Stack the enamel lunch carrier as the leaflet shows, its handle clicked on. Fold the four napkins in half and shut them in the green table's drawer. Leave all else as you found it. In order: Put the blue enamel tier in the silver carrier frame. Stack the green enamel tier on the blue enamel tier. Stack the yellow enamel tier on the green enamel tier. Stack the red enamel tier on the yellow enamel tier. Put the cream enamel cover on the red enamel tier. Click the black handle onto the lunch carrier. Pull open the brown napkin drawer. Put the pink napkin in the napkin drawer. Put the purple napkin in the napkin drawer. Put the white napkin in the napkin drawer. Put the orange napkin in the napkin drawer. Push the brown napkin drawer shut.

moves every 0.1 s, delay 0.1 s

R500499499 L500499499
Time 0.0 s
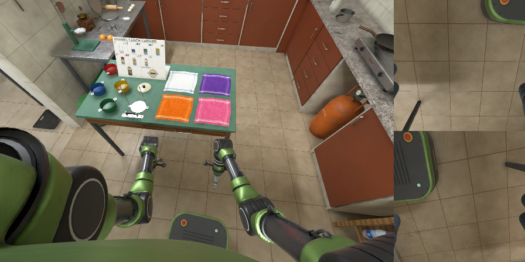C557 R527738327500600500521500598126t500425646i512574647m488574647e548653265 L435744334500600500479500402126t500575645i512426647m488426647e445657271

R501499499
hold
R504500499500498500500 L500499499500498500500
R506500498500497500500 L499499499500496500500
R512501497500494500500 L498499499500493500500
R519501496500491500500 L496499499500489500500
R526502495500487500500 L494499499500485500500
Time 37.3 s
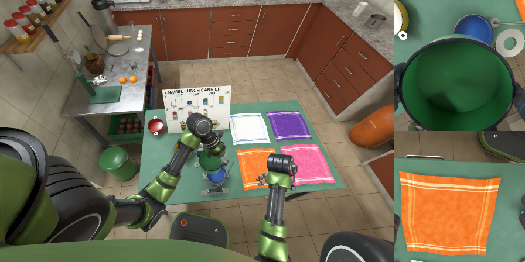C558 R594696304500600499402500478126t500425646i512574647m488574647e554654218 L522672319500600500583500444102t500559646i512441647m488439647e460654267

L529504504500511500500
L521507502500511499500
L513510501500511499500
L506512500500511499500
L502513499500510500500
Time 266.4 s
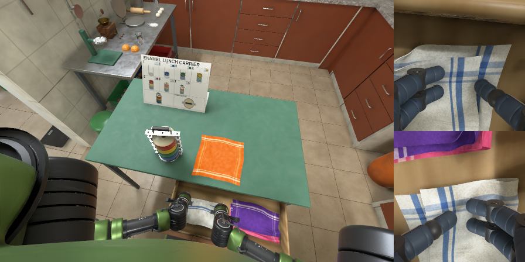C558 R524737267500600500478500403016t500485643i512518645m488517645e590648210 L482737280500600500522500598032t500525645i512476646m488476646e402646244

R500494507m500502501 L500493502t500491497i500506498m500507498
R500496511t500501501i500498501m500499501 L500494505t500499501i500502501m500502501
R500497515t500507498i500495499m500495499 L500496509t500494498i500505499m500505499
R500498516t500503500i500498500m500498500 L500497511t500486495i500512497m500511497
R500499516t500507498i500495499m500495499 L500499512t500499500i500502500m500502500
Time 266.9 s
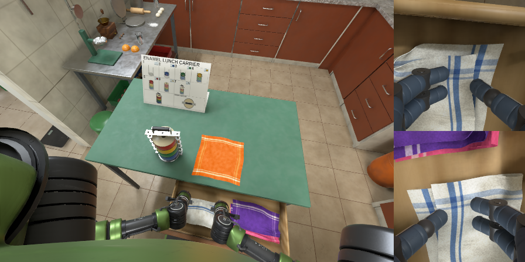C558 R524735271500600500478500403020t500481645i512518646m488519646e586649208 L482735282500600500522500598020t500518644i512482646m488481646e403646241

R500499514t500513495i500489497m500489497 L499499511t500491497i500508498m500508498
R501499510t500502500i500498500m500498500 L499499508t500508504i500495502m500495502
R500499506t500495502i500503501m500503501 Lt500506503m500496502
R500500503 L500500502i500494502
hold
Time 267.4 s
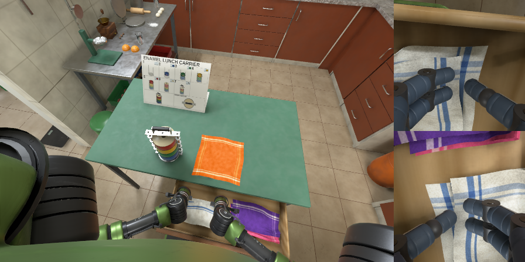C558 R525734275500600500478500403014t500485644i512515646m488516646e583650206 L482734285500600500522500598017t500518645i512484646m488483646e404646238

hold
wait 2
Rt500499500
R500502500 L500502499
R500504500499500500500 L500504499
R500505500 L500505499499501501500
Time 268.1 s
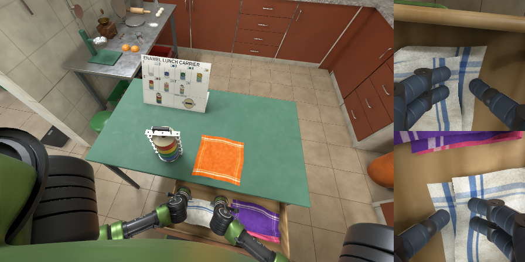C558 R525735276500600500478500403020t500481645i512518646m488518646e583650206 L482735285500600500522500598020t500519645i512482646m488482647e405646238

R500506500498500500500 L500506499
R501506500 L500506499498500501500
R500506501498500501500 L500506499
R500506501 L500505499
R500505500 L500505499499500500500
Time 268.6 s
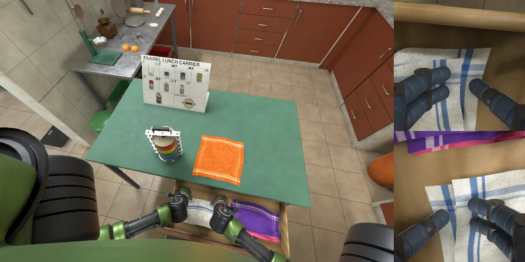C558 R525737276499600498478497403020t500481645i512518646m488518646e581650206 L482737285499600498522502597020t500519645i512482646m488482647e406647238

R501504500499500500500 L500504499
hold
hold
hold
R500502498t500497501i500502500m500502500 L500502499t500502500i500498500m500498500
R500502497t500495501i500504500m500504500 L499502498t500505500i500496500m500496500
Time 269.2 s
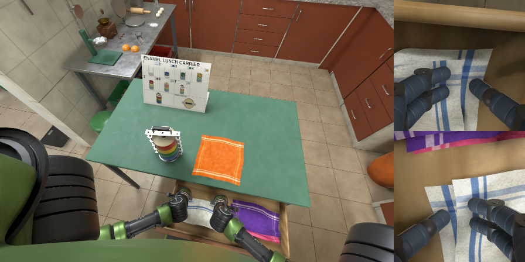C558 R526736277499600497478497402019t500481645i512518646m488518646e582648207 L484736285499600498522503598020t500519645i512482646m488482647e408645237

R500502496500500500500t500494501 L499502497i500496500m500496500
R500502496t500492501i500505500m500504500 L499501496t500507501i500495500m500495500
R500502496t500492501m500503500 Lt500507501i500494500m500494500
R500502497t500490501i500505500m500504500 L499501497t500509501i500493500m500492500
R500502497t500491501 L499501497t500508501i500496500m500496500
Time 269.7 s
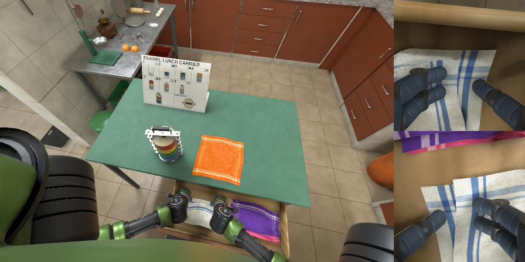C558 R526736275499600498478498402030t500476645i512523646m488523646e584648208 L484736284499600498522502598031t500524645i512476646m488476646e407644238

R500502497500500500500t500490501i500504500m500504500 L499501497500500500500t500509501i500496500m500496500
R500502496t500491501 L499502497t500508500i500498500m500499500
Rt500491501i500504500m500504500 L499502497t500509500i500497500m500497500
R500502497 L499502496
R500502497t500492501i500504500m500505500 L499501496500500500500t500507500i500496500m500496500
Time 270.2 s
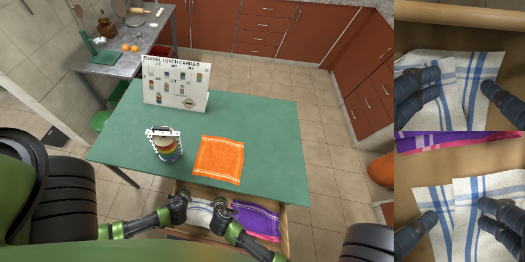C558 R526736274499600498478498402044t500467645i512528646m488528646e585647208 L483736283499600498522502598044t500533645i512472646m488472646e406644240

R500503496 L499501497t500506501i500496500m500496500
R500503496500500500500t500492500i500504500m500504500 L499501497t500506501i500493500m500494500
Rt500494500m500503500 L499501497m500494500
R500502497t500493500i500504500m500504500 L499501497t500505500i500495500m500494500
R500502497i500504500 L499502497t500504500i500498500m500497500
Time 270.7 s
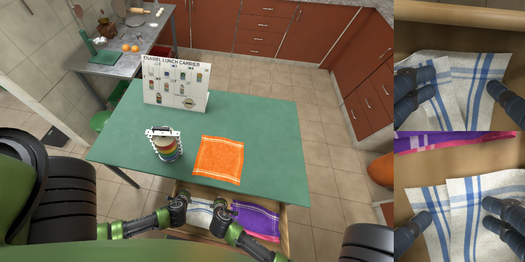C558 R525736273499600499478499402055t500461645i512533646m488533646e586647209 L483736282500600499522502598057t500539646i512465646m488465646e405644241

R500502497t500496500m500503500 L499501497500500500500t500502500m500499500
Rt500498500i500503500 Lt500494500i500505500m500505500
Rt500505500i500496500m500496500 Lt500483497i500512498m500513498
Rt500515498i500488498m500488498 Lt500473493i500519496m500520496
Rt500526494i500481496m500481496 Lt500475493i500519496m500519496
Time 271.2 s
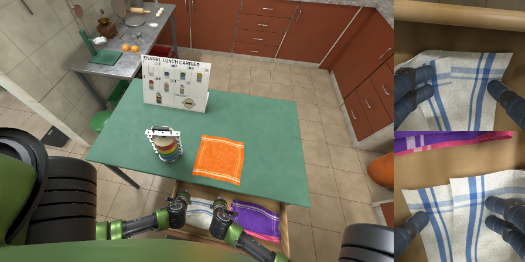C558 R524738272499600499478499403058t500459645i512534646m488534646e585650208 L481738281500600499522501597043t500532644i512471645m488471646e403646242

Rt500525494i500481496m500482496 Lt500509503i500492502m500491502
R500501499t500513497i500489498m500489498 Lt500519505i500484503m500483503
Rt500487504i500512503m500512503 Li500483503
Rt500479506i500520504m500520504 Li500490501m500490501
Lt500506501i500494501
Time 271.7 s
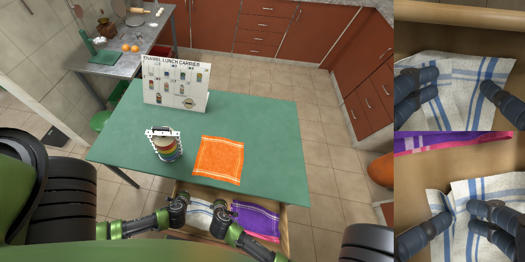C558 R524739272499600498478498403027t500477643i512521644m488521645e584650208 L481738280500600499522501597050t500534645i512467646m488466646e402646242

Rt500487502i500514501m500513501 Lt500505501i500495501m500499501
Rt500490501i500509500m500508500 L500501500m500499500
Rt500491500i500507500 Li500496500
Rt500492500i500502500m500501500 Lt500504500
Ri500498500m500498500
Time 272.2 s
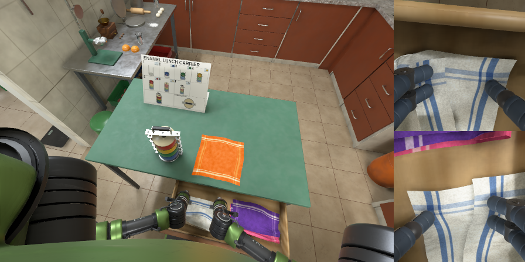C558 R525736272499600499478499402059t500462645i512539646m488538646e587647209 L483736281500600499522501598056t500537646i512463647m488464647e404644242

Rt500495501
Rt500497501i500497500m500498500 Li500499500
Ri500498501 Lm500501500
Li500500501
Rt500499501 Lt500502500
Rt500500501 Li500501500
Li500501500
R500502500t500501501 Lt500501500
R500500500500500499500 L500499500m500499500
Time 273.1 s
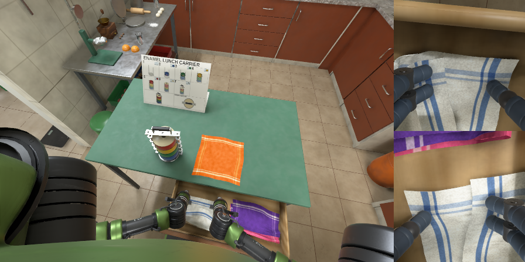C558 R525735272499600499478499402058t500461646i512536647m488536646e587647209 L483736281500600498522502598057t500538645i512463647m488465647e404644242

R500498499t500501500 L500496500501500500500i500501500
R501496500i500500499 L500494501
R501493500501500500500t500502499 L500492501502500500500t500499500
R501493502t500506499i500495499m500496500 L501493502t500496500i500503500m500503500
R500494503t500519495i500485497m500485497 L501495504t500483497i500512498m500513498
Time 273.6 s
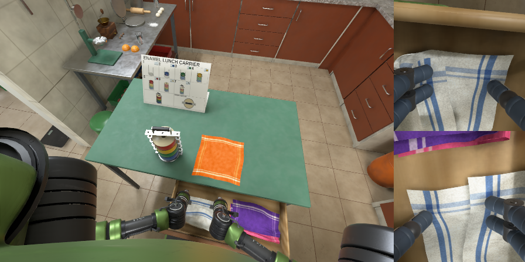C558 R524736272500600500478500403055t500463646i512535646m488535646e586649208 L481736281500600500522500597057t500538645i512464647m488464647e401645243

R501497505t500502499i500499500m500499500 L502497506t500495500i500504500m500504500
R501498506t500512498i500491499m500490499 L502498507t500489498i500509499m500509499
R501499507t500496502i500503502m500502502 L503499507t500502501i500500501m500499501
R501499507i500501501 L503499508
R501499507t500497502i500501501m500501501 L503499508t500500501i500500501m500500501
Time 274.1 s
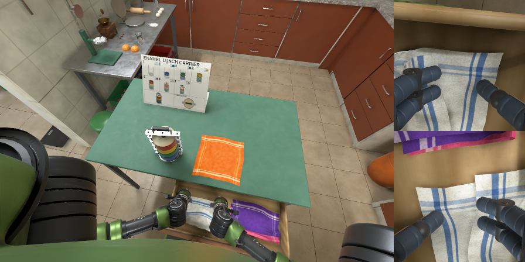C558 R524735274500600500477500403039t500472645i512528646m488528647e584650207 L482735284500600500522500597040t500529645i512472646m488472646e403646240

R501499507 L502499508t500500501
R501500506t500503500i500498500m500497500 L501500506t500498500i500502500m500502500
R501502504t500501500i500499500m500499500 L501502504t500500501m500501500
R501504502 L501504503
R500505501 L501505501
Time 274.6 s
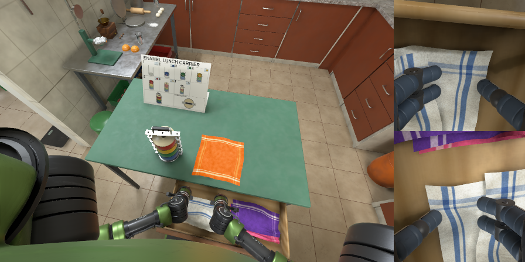C558 R525736276500600500478500403038t500472646i512527646m488527647e582650206 L483735286500600500522500597038t500528646i512473647m488473647e406647238

R500506500 L500506501
R500506500 L500506500
R500506500 L500505500t500500499
R500505500 L500505500
R500504500 L500504500
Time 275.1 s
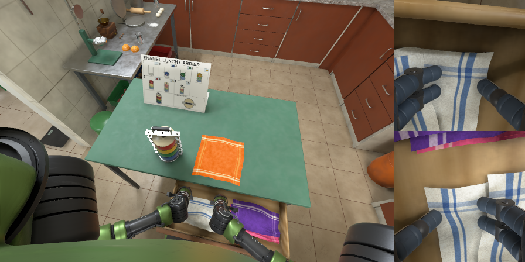C558 R525738277500600500478500403038t500472646i512527646m488527647e581650207 L483738286500600500522500597038t500528645i512473647m488473647e407647238

hold
hold
hold
Rt500505500i500495500m500495500 Lt500496500i500505500m500505500
hold
Rt500505500 Lt500496500
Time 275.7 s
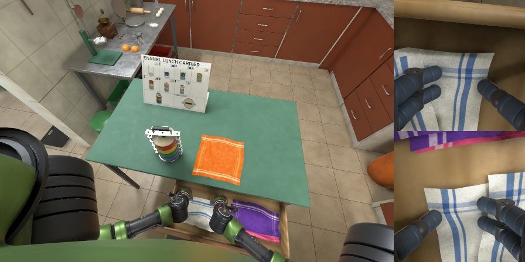C558 R526736277500600500478500402034t500474646i512525646m488525646e583648208 L484736286500600500522500598035t500527645i512475646m488475646e409645238

Rt500505500i500495500m500495500 L500501500t500496500i500505500m500505500
Rt500505500m500495500 Lt500496500m500505500
Rt500505500i500496500 Lt500496500i500504500
Rt500505500i500496500m500495500 L500501500t500496500i500504500m500504500
Rt500504500i500496500m500496500 Lt500496500i500504500m500504500
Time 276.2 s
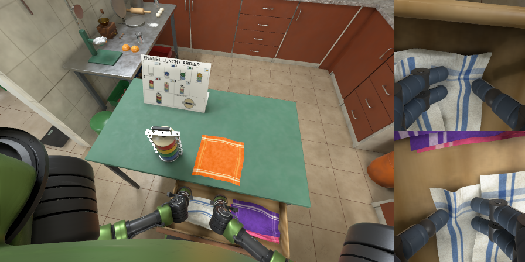C558 R526736277500600501478501402021t500481645i512519646m488519646e583648208 L485736286500600500522500598023t500521645i512481646m488481646e409645238

Rt500504500i500496500m500496500 Lt500496500i500504500m500504500
Rt500504500i500496500m500496500 Lt500496500i500504500m500504500
Rt500504500i500496500m500496500 Lt500496500i500504500m500504500
Rt500504500i500496500m500496500 Lt500495500i500504500m500504500
Rt500504500i500496500m500496500 Lt500495500i500504500m500504500
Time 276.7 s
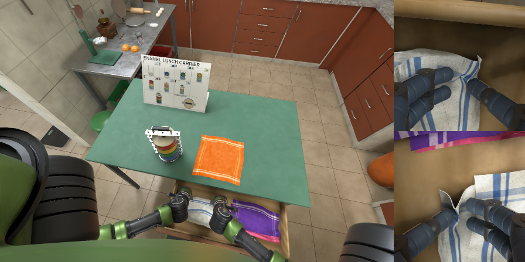C558 R526736277500600501478501402009t500487645i512514646m488513646e583648208 L485736286500600500522500598013t500516645i512486646m488485646e409645238

Rt500504500i500496500m500496500 Lt500495500i500504500m500504500
Ri500496500m500496500 Lt500495500i500504500m500504500
Rt500504500i500496500m500496500 Lt500495500i500504500m500505500
Ri500496500m500496500 Lt500495500i500504500
Rt500504500i500496500m500495500 Lt500495500i500504500m500505500
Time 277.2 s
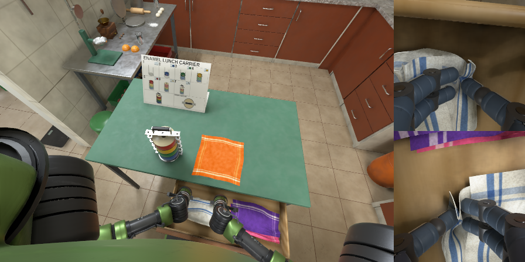C558 R525738277500600501478501403000t500492645i512509646m488509646e581650207 L483738286500600500522500597001t500509646i512492646m488490646e407648239

Rt500500501i500495500m500495500 Lt500495500i500504500m500505500
Rt500499500i500495500m500494500 Lt500494500i500505500m500505500
Ri500494500m500499500 Li500505500m500506500
Ri500493499m500499499 Lt500498499i500506499m500507499
Rt500509497i500494497m500493497 Lt500489494i500508496m500508496
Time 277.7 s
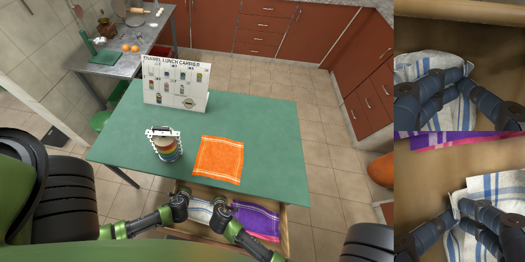C558 R526735277500600500478500402000t500490646i512505647m488506647e583648208 L485735287500600501522499598000t500507647i512494648m488494648e409645238

Rt500523488i500484491m500481491 Lt500474485i500519490m500519490
Rt500534477i500474484m500472484 Lt500463474i500528483m500528483
Rt500537473i500471481m500470481 Lt500463472i500530481m500528482
hold
Rt500534476m500473483 Lt500465473
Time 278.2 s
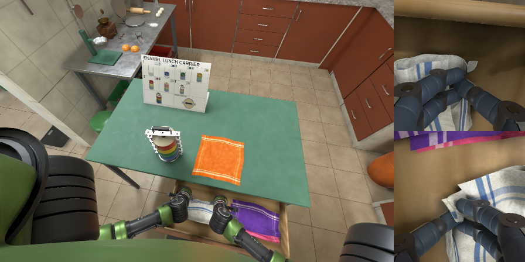C558 R525738277500600500478500403000t500493644i512504646m488502645e581650207 L483738286500600500522500597000t500503645i512496647m488499646e407648239

Rt500533476
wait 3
R501501499
R501499499 L499499499
R501497499 L499497499
R500495499 L499495499t500467474
R500494500m500474483 L500493500t500482485i500517489m500515490
R500492500 L500492500t500482485i500515490
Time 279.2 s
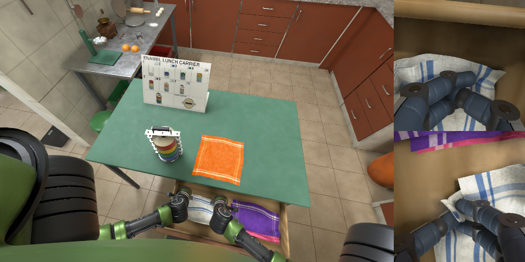C558 R525737277500600500478500403000t500494644i512504646m488502645e582650207 L483737286500600500522500597000t500489637i512508640m488509640e406647238

R500490499 L500490500
R500488499 L500488499t500516508i500488507m500487507
R500486499 L500486499
R500486499 L500485498
R499485499 L500485498t500513506
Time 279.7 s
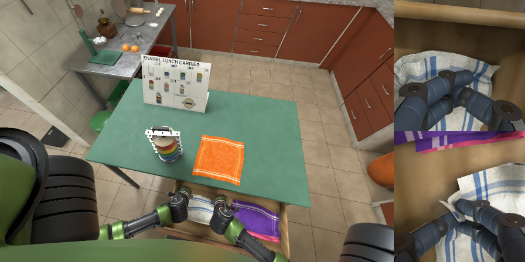C558 R525733276500600500478500403000t500494644i512504646m488502645e583649206 L483733286500600500522500597000t500492639i512505643m488506643e405646238

R499486498 L499486498i500491504
R499487498 L500487499
R500490499 L500490499t500513505m500490505
R500494499 Li500490504
R501497500 L500497500
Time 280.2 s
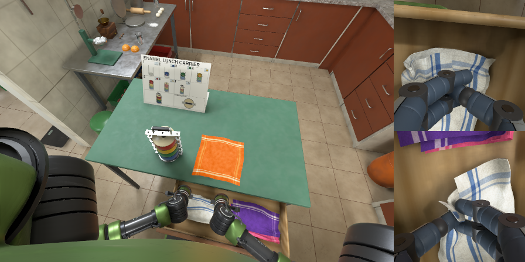C558 R524727276500600500478500403000t500494644i512504646m488502645e584649205 L483727285500600500522500597000t500493639i512505643m488505643e403645238

Lt500513505i500490505
R500499500 Lt500513505m500489505
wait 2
Lm500488506
Lt500512505i500488506
Lt500513504
hold
Lm500487506
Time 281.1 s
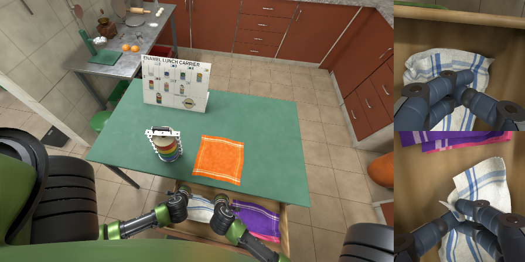C558 R525727276500600500478500403000t500494644i512504646m488502645e584649205 L483727286500600500522500597000t500495638i512507643m488508643e403645238

Lt500511504i500488506m500488506
hold
Lt500510503
hold
hold
Lt500509502i500487506m500487506
Li500487506
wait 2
L500501499t500508502
L501503499t500512502i500483507m500483507
L501504499t500517503i500478508m500478508
L501505500t500520503i500475508m500475508
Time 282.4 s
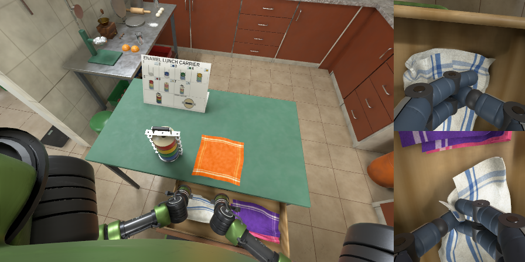C558 R525727276500600500478500403000t500494644i512504646m488502645e584649205 L483727285500600500522500597000t500498636i512511641m488511641e403645238

L501505500
L501506500499500500500t500519503
L501506500t500520505i500470511
L501506499t500521505i500469511m500473511
L501506499t500521506i500469512
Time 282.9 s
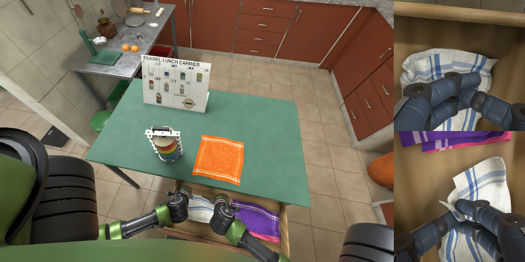C558 R525727276500600500478500403000t500494644i512504646m488502645e584649205 L483730285500600499522501597000t500502633i512513638m488513638e404646238

L501506499t500523506i500470512m500466512
L501506500t500519505i500472512m500473512
L501506500t500522505i500464513m500465513
L502506500499500500500t500522507i500468513m500468513
L502506501t500525506i500462513m500468512
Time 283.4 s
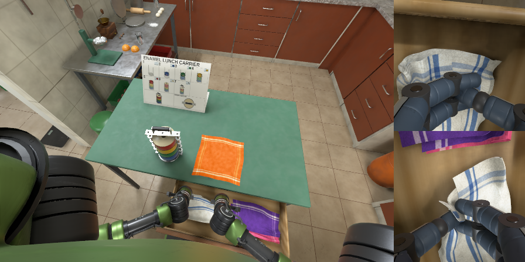C558 R525727276500600500478500403000t500494644i512504646m488502645e584649205 L484732285500600499522501597000t500503633i512512637m488512637e405647239

L502505503t500525507
L502505505
L503504507
L503504507i500476507
L503504507t500506502i500493500m500484503
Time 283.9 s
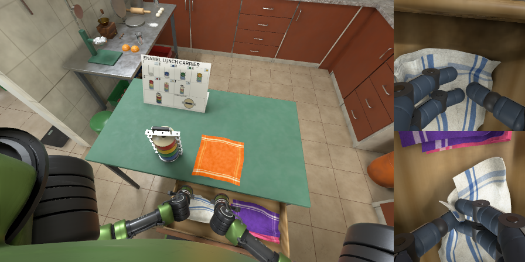C558 R524727276500600500478500403000t500494644i512504646m488502645e584649205 L485735287500600498522502597024t500524639i512479649m488487648e408648238

L501504505t500501503
L501505504t500499503i500500499m500495500
L501505502t500498503i500501499m500499499
L501505501t500498502i500501499
L500505500m500501499
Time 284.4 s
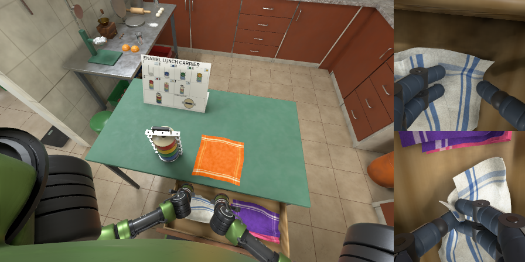C558 R524727276500600500478500403000t500494644i512504646m488502645e584649205 L486737289500600498522502597032t500526643i512477648m488477649e410649237

L500505500t500498501i500500499m500500499
L500505500m500500499
L500504500t500499501m500500499
Lt500502501
L499503500t500496499i500507498m500507498
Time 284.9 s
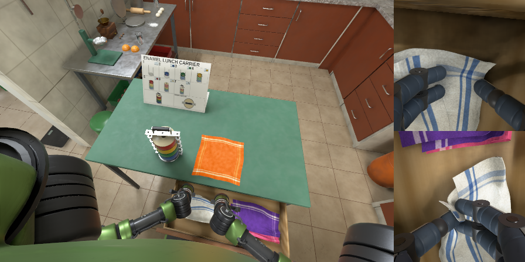C558 R524727276500600500478500403000t500494644i512504646m488502645e584649205 L486738289500600498523502597030t500525645i512478647m488477647e411649237

Lt500488496i500513496m500513496
Lt500481493i500518494m500518494
Lt500485495m500514496
Lt500495499i500505499m500506499
Lt500503503i500499502m500500502
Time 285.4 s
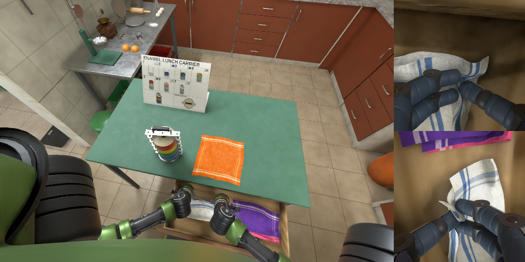C558 R524727276500600500478500403000t500494644i512504646m488502645e584649205 L485739289500600498522502597000t500508639i512495641m488494642e411649237

L500500499t500506504i500496503m500497503
Lt500506504i500497503m500497503
hold
Lt500504502i500498501m500498501
Li500498501
Lm500498501
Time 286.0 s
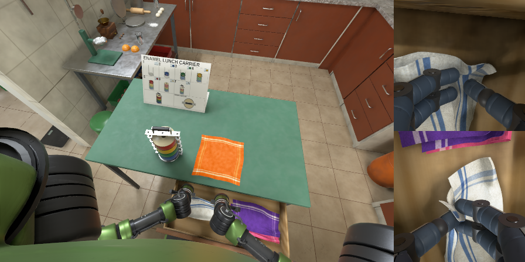C558 R525727276500600500478500403000t500494644i512504646m488502645e584649205 L486739289500600499522501597006t500514643i512491645m488491645e411649238

Lt500503502
Lt500504502
Li500498501
Li500499501
L499501500i500498501m500499501
L500499500t500505501i500495501m500495501
L500497500t500507501i500491501m500491501
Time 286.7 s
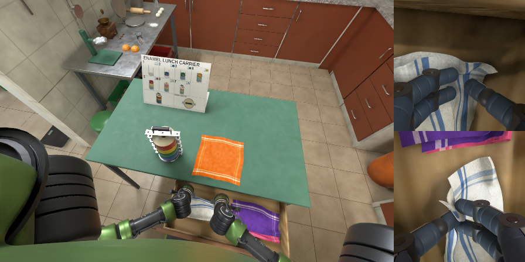C558 R526724276500600500478500402000t500494644i512504646m488502645e586646206 L487736289500600499522501598008t500515644i512490646m488490646e412647237

L500496500t500508501i500488501m500488501
L500495500t500507501m500491500
L500495499t500504501
L501495499
hold
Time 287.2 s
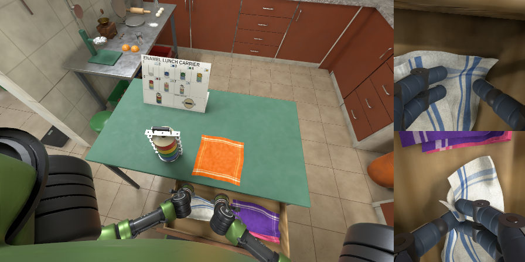C558 R524727276500600500478500403000t500494644i512504646m488502645e584649205 L486737289499600498522502597029t500524646i512478647m488478647e410649237

hold
hold
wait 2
L499501498
L498502497499500500500
L498503496
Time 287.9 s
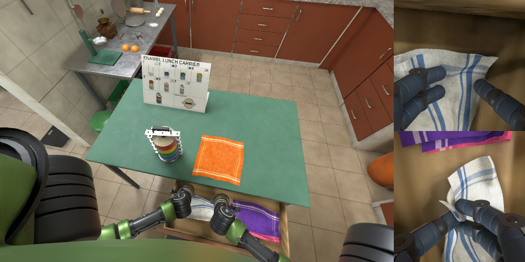C558 R525727276500600500478500403000t500494644i512504646m488502645e584649205 L486736288500600498522502597030t500524646i512477647m488478647e410649237

L499504497
L499505498499500500500
L500505499
hold
hold
